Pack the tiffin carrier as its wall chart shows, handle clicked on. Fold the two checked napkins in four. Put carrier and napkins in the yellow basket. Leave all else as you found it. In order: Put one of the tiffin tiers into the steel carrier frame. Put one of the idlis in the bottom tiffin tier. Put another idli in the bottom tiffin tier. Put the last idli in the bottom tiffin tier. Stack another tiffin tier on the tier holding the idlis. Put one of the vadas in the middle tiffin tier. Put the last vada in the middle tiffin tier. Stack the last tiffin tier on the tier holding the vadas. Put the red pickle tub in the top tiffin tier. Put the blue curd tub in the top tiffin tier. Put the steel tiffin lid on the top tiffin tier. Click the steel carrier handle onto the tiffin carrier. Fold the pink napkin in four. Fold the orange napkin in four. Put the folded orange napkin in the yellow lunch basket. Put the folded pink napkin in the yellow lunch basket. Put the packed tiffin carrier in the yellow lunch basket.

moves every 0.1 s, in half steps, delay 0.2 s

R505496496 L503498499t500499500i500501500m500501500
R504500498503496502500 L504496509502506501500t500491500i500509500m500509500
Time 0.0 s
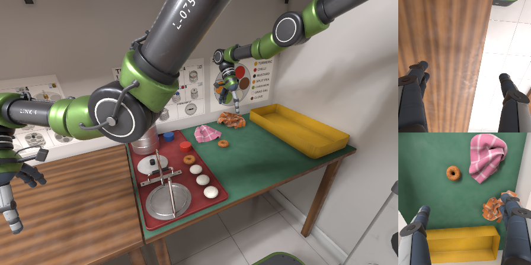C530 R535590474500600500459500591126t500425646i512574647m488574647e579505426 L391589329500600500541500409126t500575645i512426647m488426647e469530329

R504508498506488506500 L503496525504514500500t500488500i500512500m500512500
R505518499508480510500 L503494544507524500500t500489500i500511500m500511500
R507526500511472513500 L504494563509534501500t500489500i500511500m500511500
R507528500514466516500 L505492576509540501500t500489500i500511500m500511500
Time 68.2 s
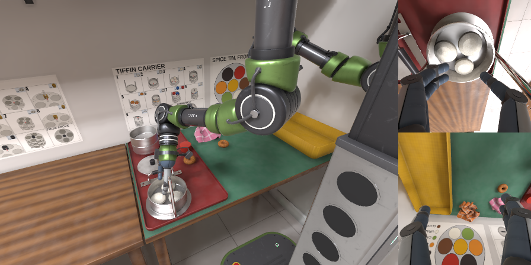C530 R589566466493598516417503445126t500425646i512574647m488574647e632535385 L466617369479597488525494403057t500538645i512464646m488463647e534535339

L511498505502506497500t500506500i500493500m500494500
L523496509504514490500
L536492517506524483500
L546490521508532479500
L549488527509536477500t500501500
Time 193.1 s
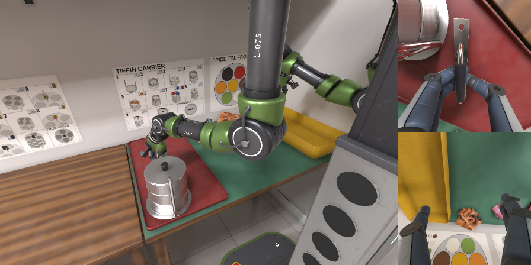C530 R589583466493598516417503445126t500425646i512574647m488574647e632553385 L453629406500600500416500554000t500499639i512498643m488498643e532553342

Lt500483489i500516491
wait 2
R501494498 L501494498
R501482498e500482500 L501482498e499482502
R501462498e500464500 L501462498e499464502
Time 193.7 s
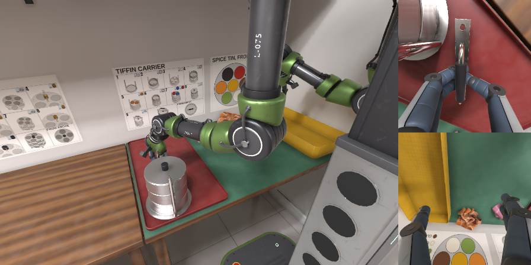C530 R589583466493598516417503445126t500425646i512574647m488574647e632553385 L453629406500600500416500554000t500499640i512499643m488499643e532553342

R501446498e499448502 L501444498e499448502
R501436498e499444502 L501436498e500444500
R501436498e499444502 L503436499e500444500
R501444498e500444500 L503444499e499444502
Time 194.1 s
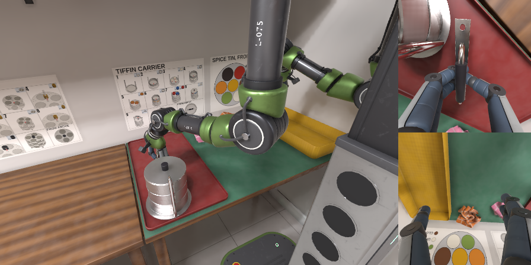C530 R589577466493598516417503445126t500425646i512574647m488574647e632548385 L453623406500600500416500554000t500499639i512499643m488499643e532548342

R503462499e501452498 L501460498e496454502
L501480498
hold
hold
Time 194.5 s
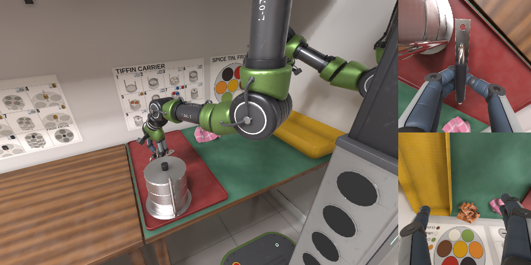C530 R589568466493598516417503445126t500425646i512574647m488574647e632539385 L453614406500600500416500554000t500499639i512499643m488499643e532539342

hold
L501482498
L500468500500498500500
L501448503500494500500
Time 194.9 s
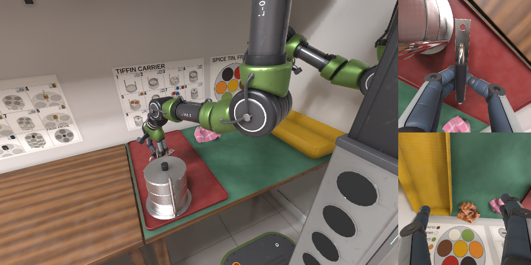C530 R589568466493598516417503445126t500425646i512574647m488574647e632538385 L453614406500600500416500554000t500499639i512499643m488499643e532538342

L501436503500492500500
L501430503500492500500
L501428503500492500500
L502428501500488500500
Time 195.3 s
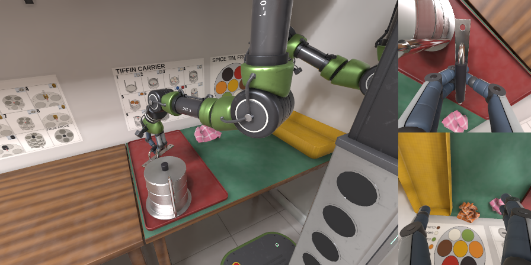C530 R589568466493598516417503445126t500425646i512574647m488574647e632538385 L453606406500600500414500551000t500499639i512499643m488499643e532538341

L501428498500484500500
L501432494500478500500
L502436489500474500500
L505444484500470500500
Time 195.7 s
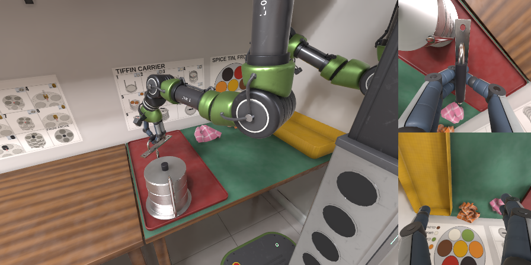C530 R589568466493598516417503445126t500425646i512574647m488574647e632538385 L453595407500600500411500545000t500499639i512499643m488499643e533538340

L508452479500470500500
L509466473498470499500
L511476467498470499500
L511488462498470499500
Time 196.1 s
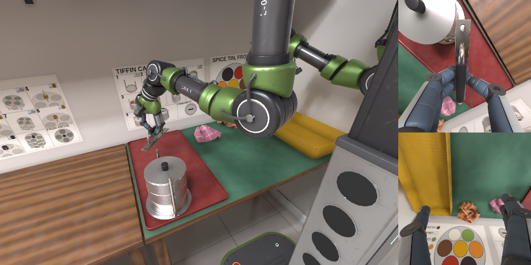C530 R589568466493598516417503445126t500425646i512574647m488574647e632538385 L454586404500600500404500530000t500499639i512499643m488499643e533538340

L513494459498470499500
L514498457500470500500
L515498456500470500500
L514500454498470499500
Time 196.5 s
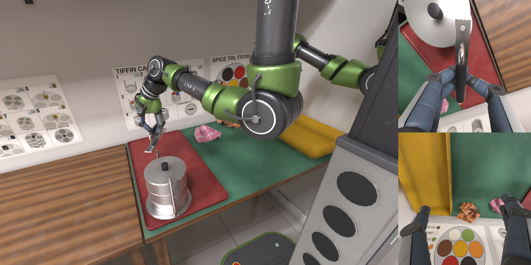C530 R589568466493598516417503445126t500425646i512574647m488574647e632538385 L455584398500600499401500513000t500499639i512499643m488499643e535537338

L515500456498470499500
L513500456498470499500
L515500456498470499500
L516502454498470499500
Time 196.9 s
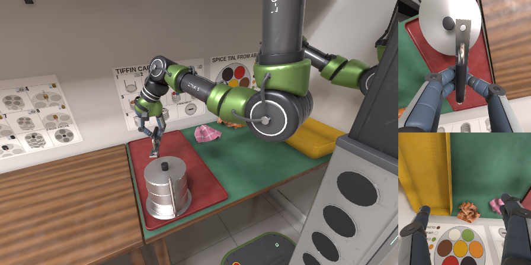C530 R589568466493598516417503445126t500425646i512574647m488574647e632538385 L458584391501600499400501496000t500499639i512499643m488499643e538537335

L518502452497470501500
L519506446497474501500
L523508439497476501500
L524510435498480499500
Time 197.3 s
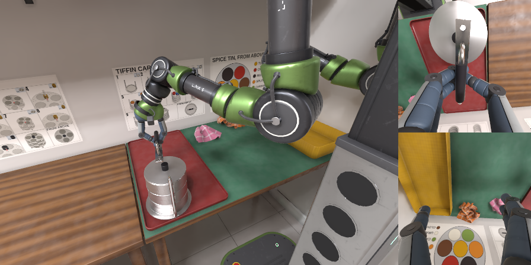C530 R589568466493598516417503445126t500425646i512574647m488574647e632538385 L460584384501600498402501478000t500499639i512499643m488499643e542536333

L525512433498482499500
L520510444500484500500
L516506458500488500500
L510504476
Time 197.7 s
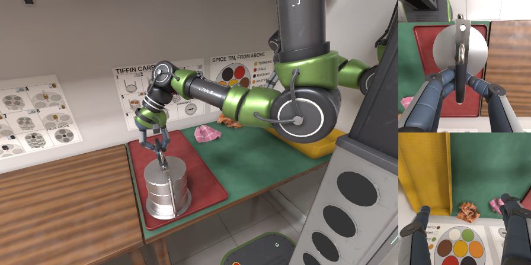C530 R589568466493598516417503445126t500425646i512574647m488574647e632538385 L464586373502600498406501467000t500499639i512499643m488499643e548534330

hold
L503500495
hold
hold
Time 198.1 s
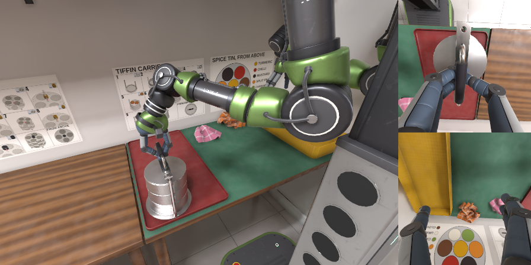C530 R589568466493598516417503445126t500425646i512574647m488574647e632538385 L465587369502600498407501463000t500499639i512499643m488499643e552533329

hold
L501500498500498500500
L500500496502496501500
L500502496502492501500
L501502494503490502500
L501502494
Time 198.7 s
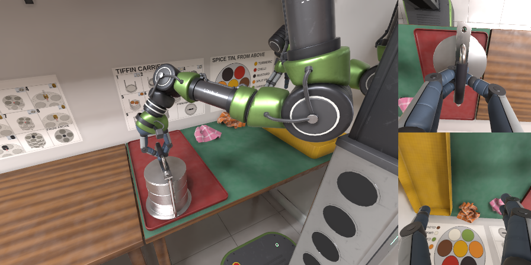C530 R589568466493598516417503445126t500425646i512574647m488574647e632538385 L465587369502600498407501462000t500499639i512499643m488499643e552533329

L503502495502494501500
hold
L501502498
hold
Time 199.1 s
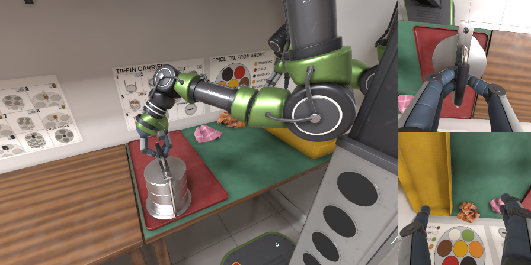C530 R589568466493598516417503445126t500425646i512574647m488574647e632538385 L465588368501600500409501458000t500499639i512499643m488499643e553532329

hold
hold
L501496498t500487492i500513493m500513493
L503494499500502500500t500493496i500508496m500508496
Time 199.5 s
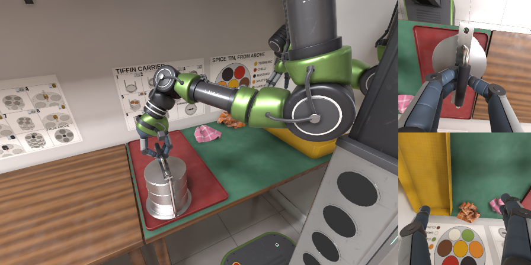C530 R589568466493598516417503445126t500425646i512574647m488574647e632538385 L465588368501600500409501458000t500499639i512499643m488499643e553532329

L502490501t500498499i500503499m500503499
L502488501500504500500t500504502i500498501m500499501
L501486503t500508503i500494502m500495502
L501488503t500507503
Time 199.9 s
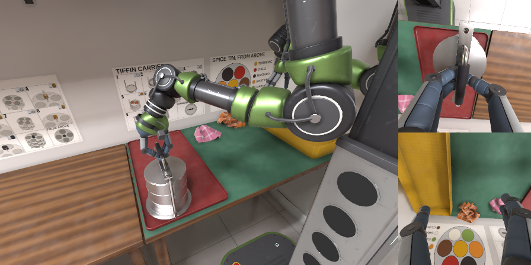C530 R589568466493598516417503445126t500425646i512574647m488574647e632538385 L466587369501600499409501458000t500500640i512498644m488498644e553532329

L501490503498502499500t500496498i500504498m500504498
L500492500t500483490i500515492m500515492
Lt500476485i500520489m500520489
L501496498
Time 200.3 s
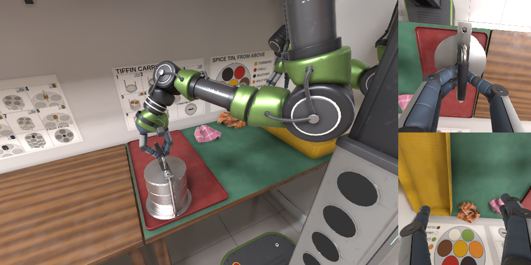C530 R589568466493598516417503445126t500425646i512574647m488574647e632538385 L466585369501600499409501460000t500504642i512495645m488495645e553533329

Lt500482489
hold
Li500516491
hold
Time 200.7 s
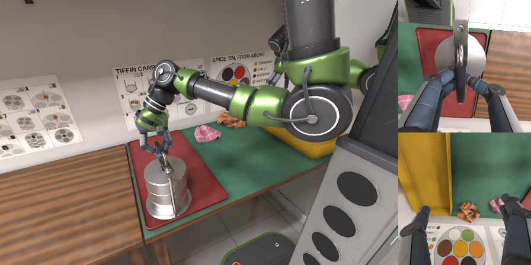C530 R589568466493598516417503445126t500425646i512574647m488574647e632538385 L465585369502600499408501460000t500499639i512498643m488498644e552533329

hold
L501498498500502500500
hold
L499498497501504498500
L499498497501504498500
L499496497501504498500
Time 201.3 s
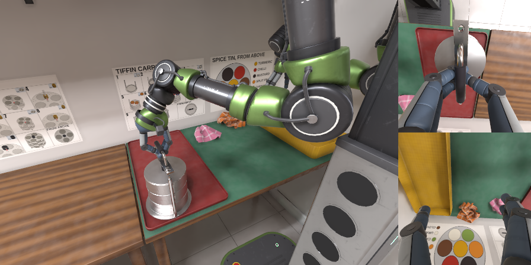C530 R589568466493598516417503445126t500425646i512574647m488574647e632538385 L465585369502600498408501461000t500499639i512498643m488498644e552533329

L501496498501504498500
L501496498501504498500
hold
hold
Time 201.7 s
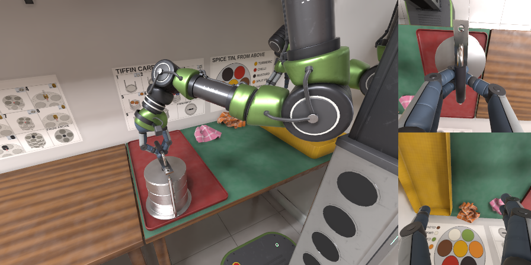C530 R589568466493598516417503445126t500425646i512574647m488574647e632538385 L465585369503600499407502463000t500498639i512498643m488498644e553533329

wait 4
L501500498
L501502498
L501504498
L501506498
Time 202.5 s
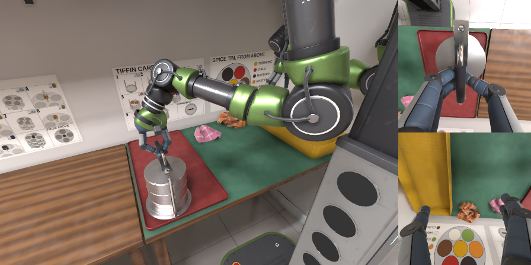C530 R589568466493598516417503445126t500425646i512574647m488574647e632538385 L465584369503600499407503464000t500498639i512498643m488498644e553533330

L501506498
L501508498
L501508498
L501508498
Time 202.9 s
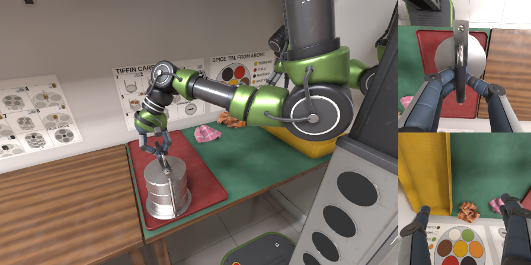C530 R589568466493598516417503445126t500425646i512574647m488574647e632538385 L465586369503600499407503464000t500498639i512498643m488498644e553533330

L501506498
L501506498
hold
L501504498
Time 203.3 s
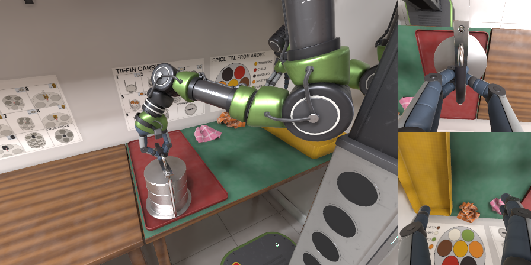C530 R589568466493598516417503445126t500425646i512574647m488574647e632538385 L465587369503600499407503464000t500498639i512498643m488498644e553533330

hold
hold
hold
hold
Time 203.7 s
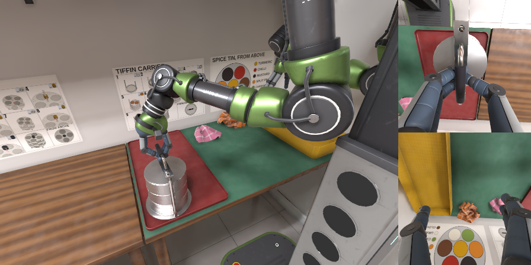C530 R589568466493598516417503445126t500425646i512574647m488574647e632538385 L465588369503600499407503464000t500498639i512498643m488498644e553533330

L501502498
L501504498
L501506498
L503506499
L503506499
L503506499
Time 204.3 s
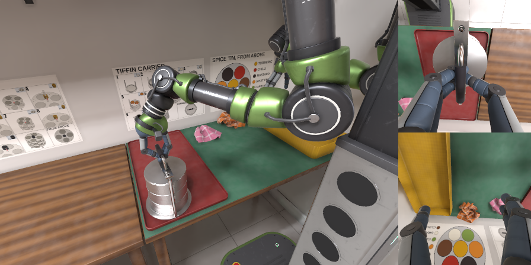C530 R589568466493598516417503445126t500425646i512574647m488574647e632538385 L465588369503600499407503464000t500498639i512498643m488498644e553533330

L501506498
L500504500
L500504500
hold
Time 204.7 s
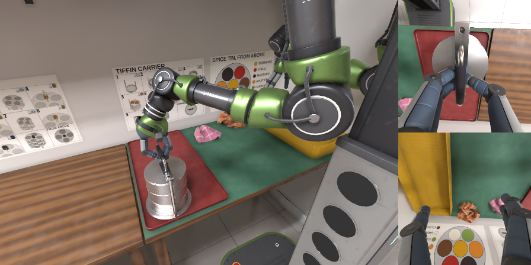C530 R589568466493598516417503445126t500425646i512574647m488574647e632538385 L465590369503600499407503464000t500498639i512498643m488498644e553533330

hold
hold
hold
L503500499
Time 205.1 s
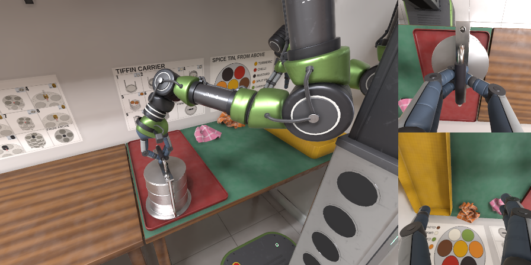C530 R589568466493598516417503445126t500425646i512574647m488574647e632538385 L465590369503600499407503464000t500498639i512498643m488498644e553533330

L503504499
L504506500
L506506501
L506506501
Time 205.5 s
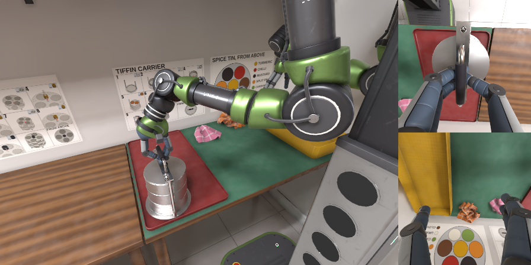C530 R589568466493598516417503445126t500425646i512574647m488574647e632538385 L466591369503600499407503464000t500498639i512498643m488498644e553533329

L506506501
L502506501
L502508501
L500508500
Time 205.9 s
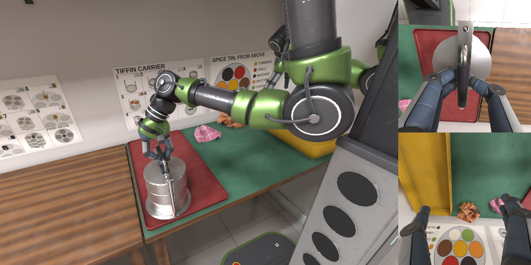C530 R589568466493598516417503445126t500425646i512574647m488574647e632538385 L466592370503600499407503464000t500498639i512498643m488498644e553532329

L501508498t500485491i500514492m500515492
L501510498t500491495i500509496m500509496
L501512498t500497498i500505498m500504498
L501514498t500502501i500500501m500499501
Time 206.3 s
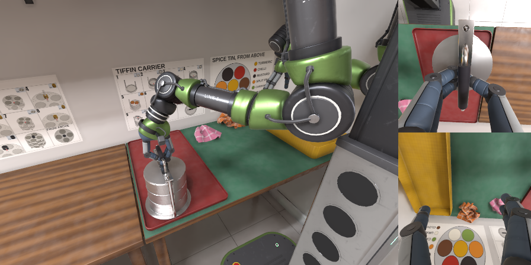C530 R589568466493598516417503445126t500425646i512574647m488574647e632538385 L466592370503600499407502464000t500499640i512498643m488499643e553532329

L501518498t500508503i500494503m500494503
L501520498t500508503m500493503
L501522498i500494503
L502526497i500493503
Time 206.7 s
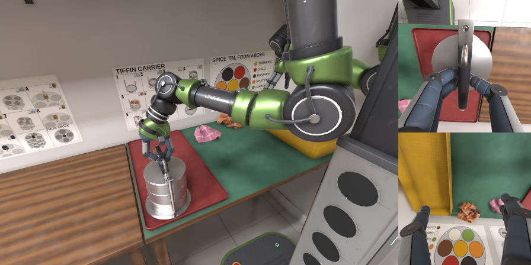C530 R589568466493598516417503445126t500425646i512574647m488574647e632538385 L466593370502600499407502464000t500503641i512498643m488499643e552532329

L501526498t500495498i500502500m500501500
L501528498t500485492i500510496m500510496
L499530497t500480488i500515493m500514493
L499532497
